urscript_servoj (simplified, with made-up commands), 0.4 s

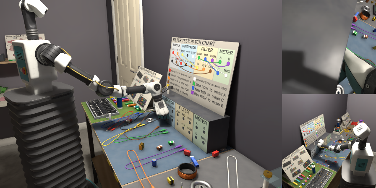R joints 39 27 45 3 -78 107, 520 -551 38, 37 21 -90, -42 -83 -37, 0, tips 15 36 105, 19 56 108, 6 45 62, -10 43 56, -22 42 50. Torso joints 446. Base. Camera -493 -1337 637, 67 67 -32, 69 -72 -3
servoj([0.6777, 0.4746, 0.7778, 0.0577, -1.3680, 1.8646])
rq_move(255)
set_thumb([0.015, 0.036, 0.105])
set_index([0.019, 0.056, 0.108])
set_middle([0.006, 0.045, 0.062])
set_ring([-0.010, 0.043, 0.056])
set_little([-0.022, 0.042, 0.050])
set_torso([0.446])
set_base([0.000, 0.000, 0.0000])

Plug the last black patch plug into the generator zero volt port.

servoj([0.7085, 0.4689, 0.7390, 0.0444, -1.3462, 1.8545])
rq_move(254)
set_thumb([0.020, 0.054, 0.094])
set_index([0.023, 0.039, 0.096])
set_middle([0.006, 0.045, 0.063])
set_ring([-0.011, 0.043, 0.055])
set_base([0.000, 0.000, 0.0004])
